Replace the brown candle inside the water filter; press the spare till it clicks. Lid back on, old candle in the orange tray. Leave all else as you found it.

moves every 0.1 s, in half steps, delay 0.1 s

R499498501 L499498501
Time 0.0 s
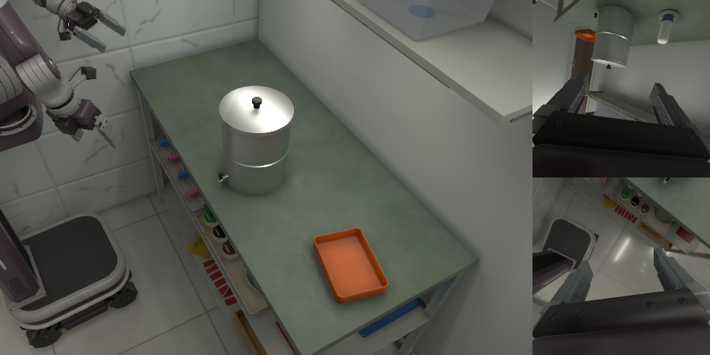C548 R407690442521595524594486470094e355585454 L395683542585543470532503595094e321594550

B502497500
B508489500
R501500499 L501500499 B516477500
B524467500
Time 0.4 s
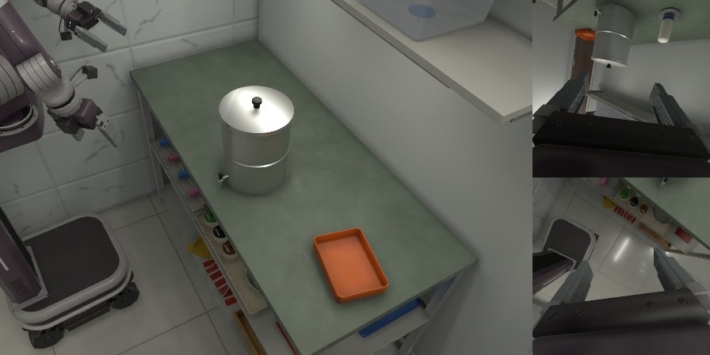C548 R411689441522595524594486470094e360585452 L398683541585543470532503595094e326594547

B530459500
B533453500
B535450500
B535450500
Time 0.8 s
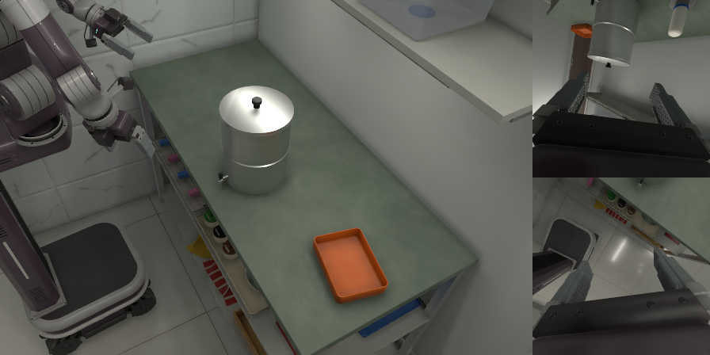C548 R435690431521595524594486470094e382585443 L423683532585543470532503595094e348594539

B533453499
B529459499
B523468500
B516477500
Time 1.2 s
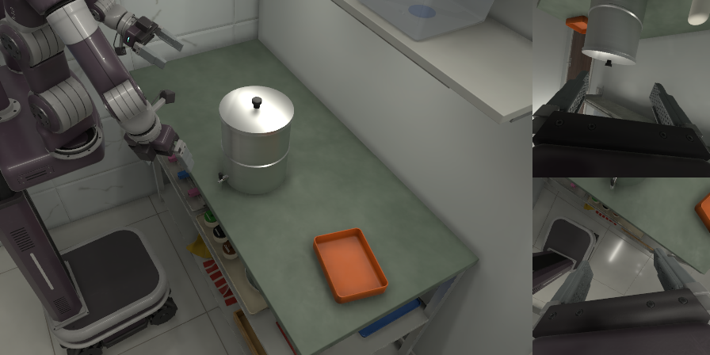C548 R457690423521595524594487470094e403585436 L445683523585544470532503595094e369594531

B508489500
hold
hold
hold
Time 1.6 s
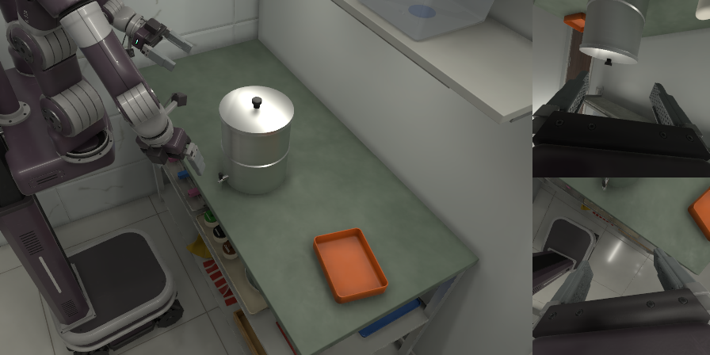C548 R458689423522595524594486470094e405585435 L446683523585543470532503595094e372594530

hold
hold
hold
hold
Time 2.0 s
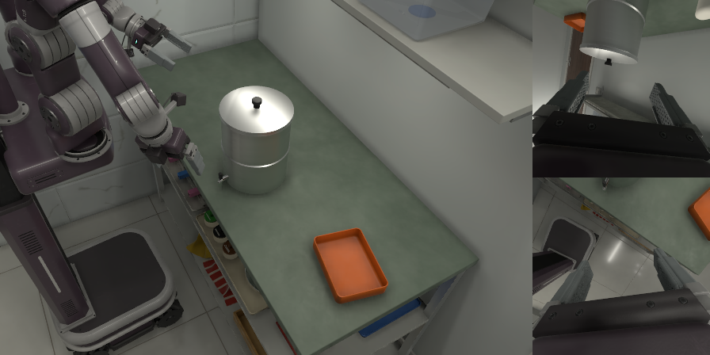C548 R458690422521595524594487470094e406585434 L446683522585543470532503595094e372594530

hold
R502498504501506499500 L504498496507510498462
R509496505504510498500 L512496489514522496500
R513496506504514498500 L523492483525532493500
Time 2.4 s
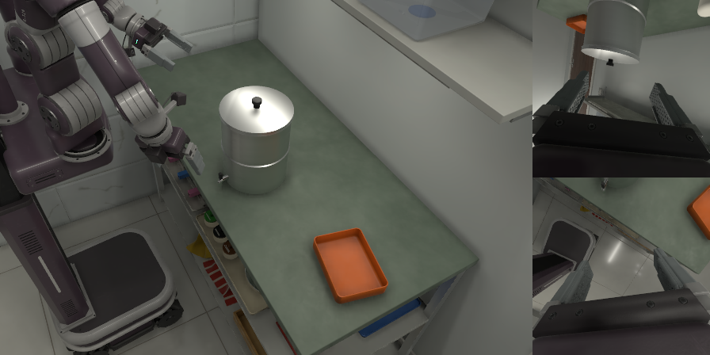C548 R459689423523594525593486466094e406585434 L447683521583544466539498592064e373595530

R517496508506518497500 L530490479536542487500
R519494509507522495500 L536490476546548482500
R519494509508524497500 L540490474550550478500
R519494509508522497500 L540488474553548475500
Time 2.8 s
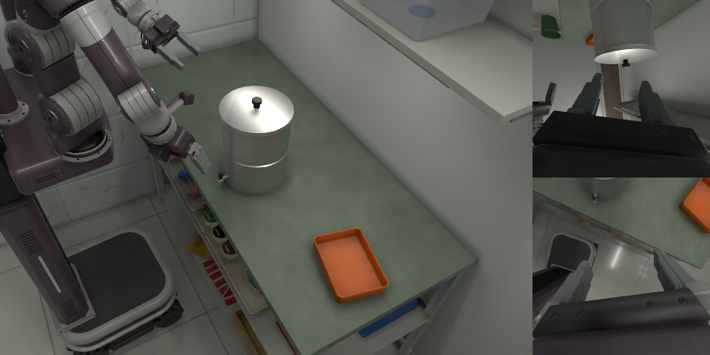C548 R464689425529592525585487449094e406585435 L457681515573548452567460563056e377595530

R519494509507522495500 L540490474554548473500
R519494509507524495500 L540490474554550473500
R519494509508524497500 L540492477553550475500
R518492510508522497500 L540494477553548475500
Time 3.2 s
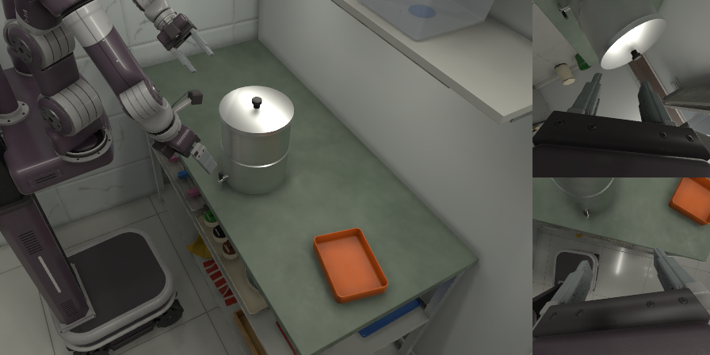C548 R468688427536590525574488434094e406585435 L466679510564555447571430513056e382597529

R517492508507522495500 L541494475554548473500
R517494508508522494500 L540494477554548473500
R517494508508524494500 L539496478554548473500
R517494508507524495500 L540498480552548472500
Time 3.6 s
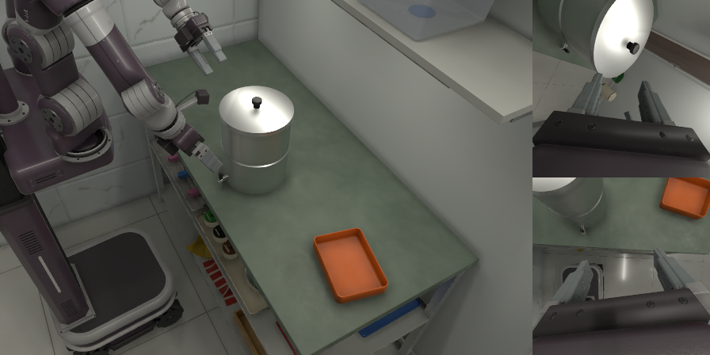C548 R473687428543587523561490422094e406585436 L475679504557565449550424459056e387598526

R517492508507522495500 L541498478552548472500
R519492509508522497500 L541500478554548473500
R517492508508522497500 L543500479554546473500
R517494508507522495500 L543500479551548473500
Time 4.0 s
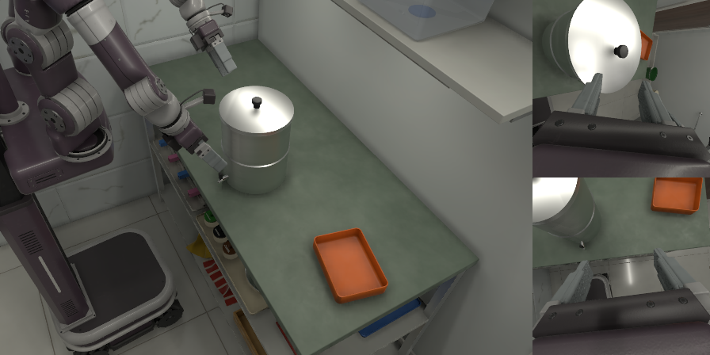C548 R477686430549585520547494412094e406585436 L485679500553573457513443419056e394601522

R517494508507524495500 L542500481551548473500
R517492508507524495500 L543502482551548471500
R516492509507522495500 L543502479549548469500
R515492508507520495500 L539500481544542469500
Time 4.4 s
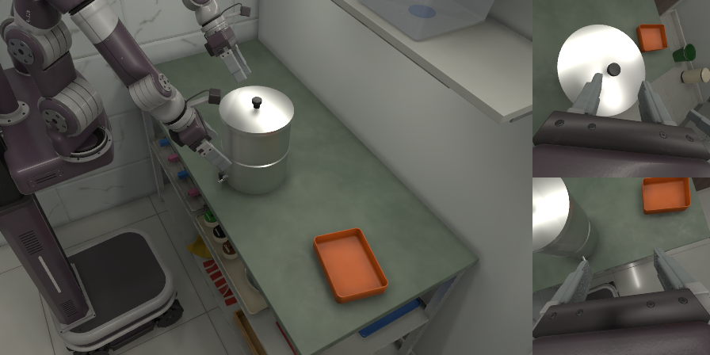C548 R482685432554582515531497405094e406585437 L495680495555576466472479406056e400606517

R512494505507518495500 L533498484535534473500
R509494505506514497500 L521498489524526479500
R506494505504508498500 L511498494515516487500
R500496503501504499500 L504498498507506493500
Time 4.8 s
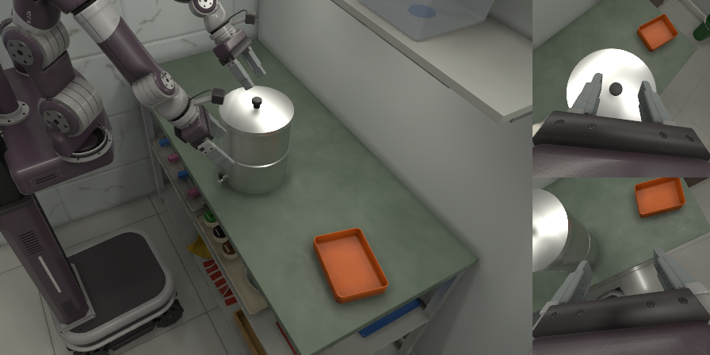C548 R484684432557581513522500403094e406586437 L500680493559574469455499411056e402609515

R497498500 L500498500
hold
L496498499500500500500
hold
hold
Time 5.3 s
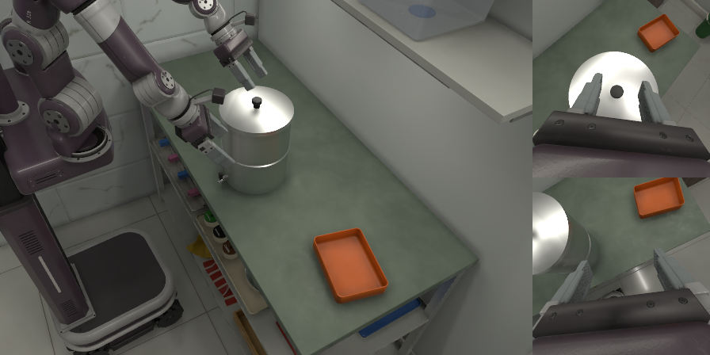C548 R484684432557581513522500402094e406586437 L500680493560574470455500411056e402609515

hold
hold
R496496502 L496496502
R496494502 L494496503
R496496502
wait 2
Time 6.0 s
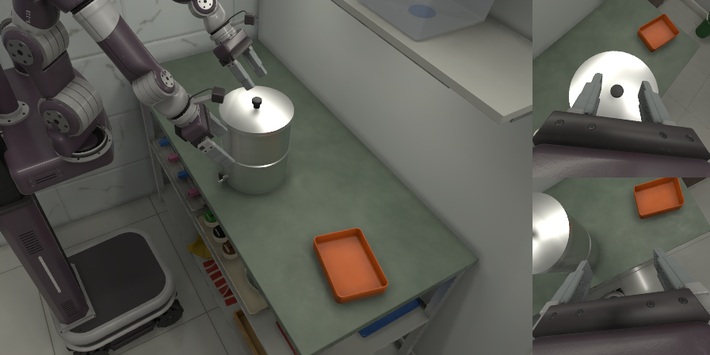C548 R484684433557581513522500402094e405586438 L500680493560574470455500411056e402608515

hold
L501522499
L507546498
L508554497
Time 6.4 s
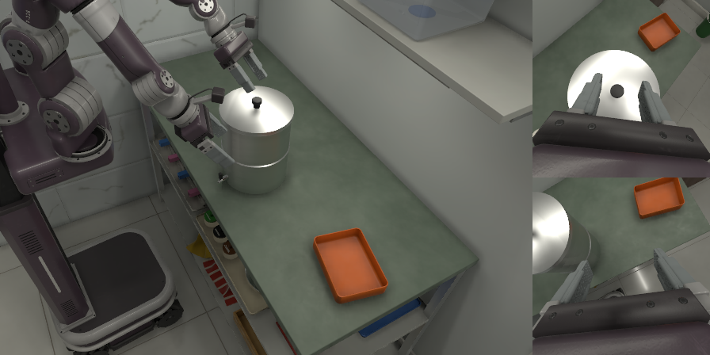C548 R484684433557581513522500402094e405586438 L501687493560574470455500411056e404611514

L504548498
L500544500
L499538501
L497522500
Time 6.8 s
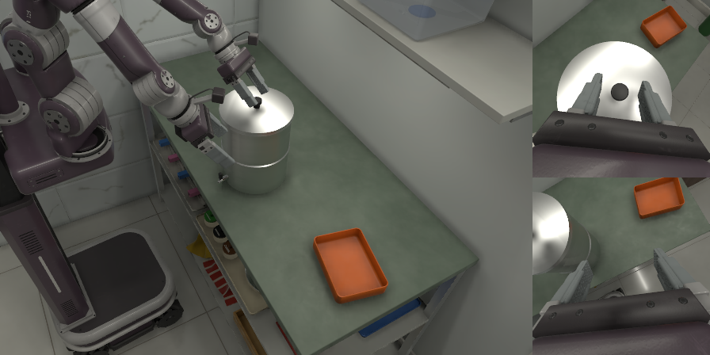C548 R484684433557581513522500402094e405586438 L502696492560574470455500411056e408617514

L497506500
hold
L496498502499500499460
L496498502500500500460
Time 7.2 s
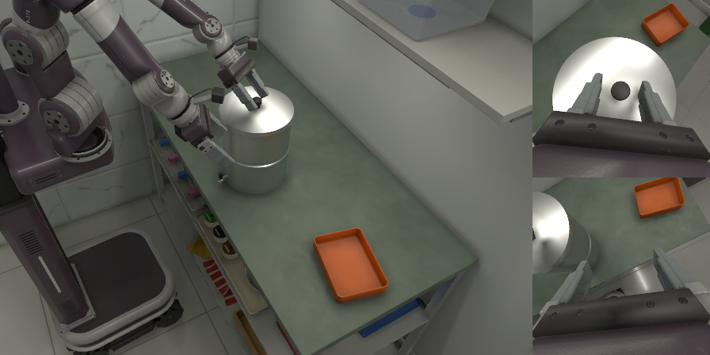C548 R484684433557581513522500402094e405586438 L502696492560574469455500411035e408618514

L497498500500500500465
hold
hold
hold
L497474500
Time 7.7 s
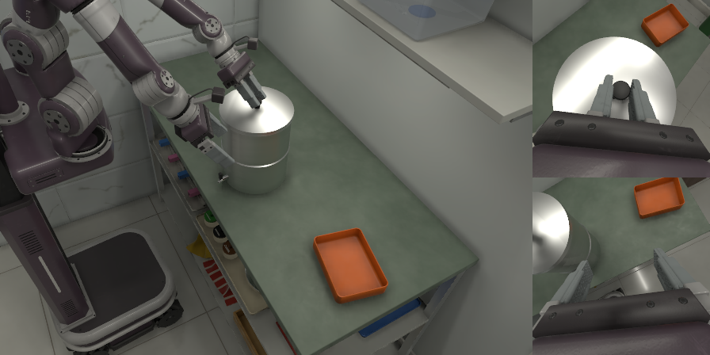C548 R484684433557581513522500402094e405586438 L502696492560574470455500411027e408618514

L496450502
L490424508
R496496504 L478416515500498500500
R503498524500494500500 L451436536500492500500
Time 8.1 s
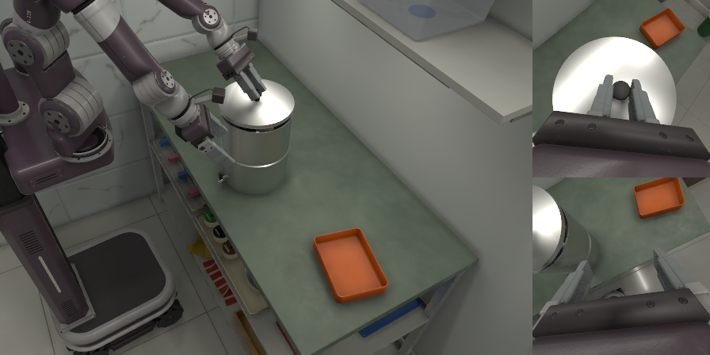C548 R484684433557581513522500402094e405586438 L500683494560574470455500411027e403610515

R510500549499486501500 L424468558500486500500
R517502574499480501500 L410488570500484500500
R523504591500476500500 L407498573500484500500
R526504596500472500500 L409504571500482500500
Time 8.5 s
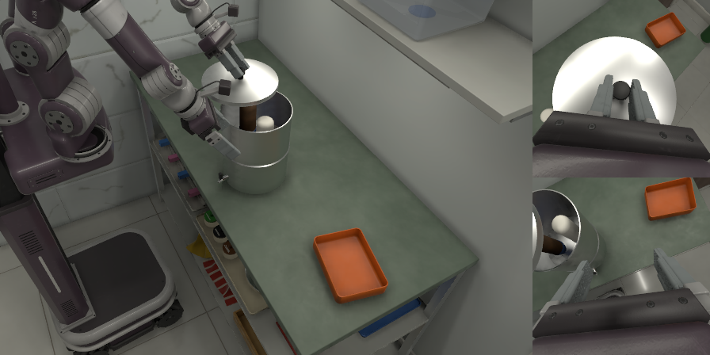C548 R488685447554582520534500406094e410586439 L483679507564573476465500406027e387599519

R526502599500470500500 L406506571501482501500
R525502598500470500500 L406506571500484503500
R523504599501472501500 L406504571499484501500
R525502601501472501500 L406504571501482501500e428486505
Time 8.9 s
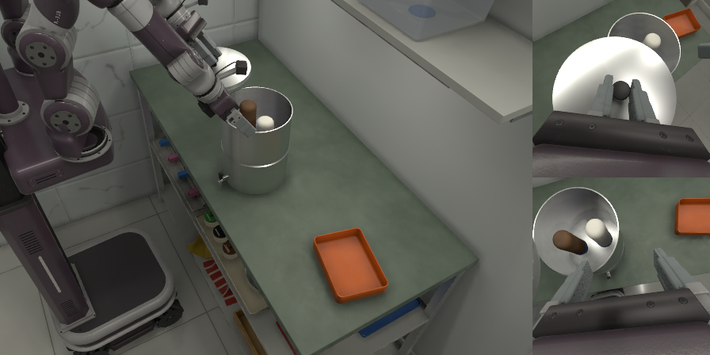C548 R493686466549583528551499414094e420588443 L466680520566573483476500403027e370596522

R526500599500470500500e531504520 L406504571501482501500e437480505
R525500595501472499500e541518532 L406504571501482501500e444478503
R523502588503474500500e524512519 L407506570501482501500e449480500
R519500571501478501500e535514529 L409504568499484501500e456482498
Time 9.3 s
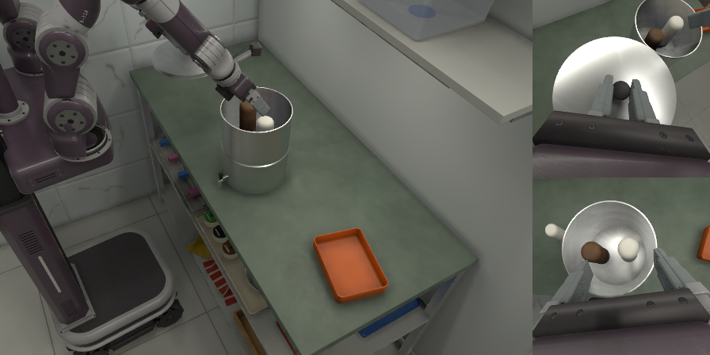C548 R500687489541583538569499428094e429591450 L444681537568573493490500401027e357592523

R514500550500486500500 L414506565499484501500e463484496
R507498528501492499500 L430504553501486501500e477484495
L447502538501490501500e486488498
L470500519501494501500e494494500
